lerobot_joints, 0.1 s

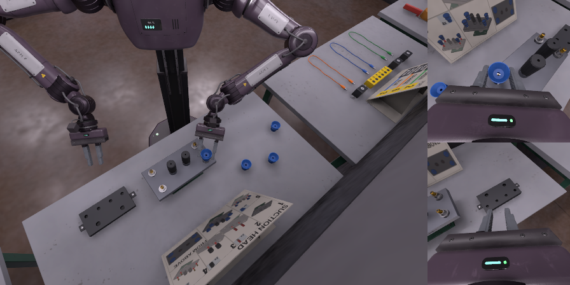R joints 65 82 -111 123 4 -40 -91, 476 -292 159, 74 3 -68, 4 -100 0, 26. L joints 64 56 -115 119 13 -48 -99, 477 121 134, 73 -23 -65, -30 -95 0, 44. Torso joints 890. Base. Camera 843 54 923, -47 12 -88, 13 99 6
{"right_j1.pos": 65.4, "right_j2.pos": 81.5, "right_j3.pos": -110.9, "right_j4.pos": 123.3, "right_j5.pos": 3.8, "right_j6.pos": -39.7, "right_j7.pos": -90.8, "right_grip.pos": 24, "left_j1.pos": 63.5, "left_j2.pos": 56.2, "left_j3.pos": -114.7, "left_j4.pos": 118.6, "left_j5.pos": 12.7, "left_j6.pos": -47.5, "left_j7.pos": -99.0, "left_grip.pos": 40, "t1.pos": 890.1, "forward.pos": 0.0, "left.pos": 0.0, "turn_left.pos": 0.0}

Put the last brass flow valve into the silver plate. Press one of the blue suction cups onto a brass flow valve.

{"right_j1.pos": 65.4, "right_j2.pos": 81.5, "right_j3.pos": -110.9, "right_j4.pos": 123.3, "right_j5.pos": 3.8, "right_j6.pos": -39.7, "right_j7.pos": -90.8, "right_grip.pos": 24, "left_j1.pos": 63.4, "left_j2.pos": 56.1, "left_j3.pos": -114.9, "left_j4.pos": 118.4, "left_j5.pos": 13.2, "left_j6.pos": -47.4, "left_j7.pos": -99.3, "left_grip.pos": 31, "t1.pos": 890.1, "forward.pos": -0.1, "left.pos": -0.1, "turn_left.pos": 0.0}
